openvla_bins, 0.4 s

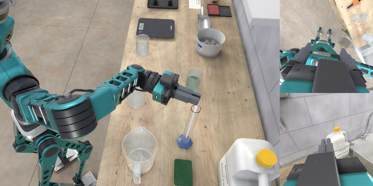R 168 17 687, 89 36 -29, -46 72 -53, 6. L -309 -350 746, 2 60 80, 63 62 -47, 94. Camera 1763, -2 -60 -80

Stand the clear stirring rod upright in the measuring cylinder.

128 140 143 128 128 128 0 128 128 128 128 128 128 255
